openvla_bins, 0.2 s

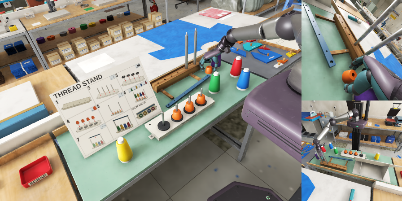R 360 -196 1206, 11 76 64, -95 -10 28, 52, tips 15 13 125, 24 80 126, 7 80 125, -10 40 66, -21 39 60. Base. Camera 690, -11 -76 -64

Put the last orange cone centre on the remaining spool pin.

128 128 128 128 128 128 111 128 133 128 128 123 128 128 124 128 128 128 128 128 128 128 128 128 128
